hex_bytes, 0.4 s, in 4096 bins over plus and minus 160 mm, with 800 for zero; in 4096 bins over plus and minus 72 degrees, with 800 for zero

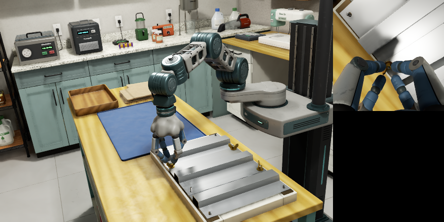R -39 568 993, 0 100 0, 52 0 -85, 23, tips 0 -21 158, 21 0 157, 0 21 157, -21 0 157. Base. Camera 650, -3 37 93, 100 9 0

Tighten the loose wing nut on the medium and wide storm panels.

8008078CE8008023F6DC2800800800800800800800800800800800800800800800
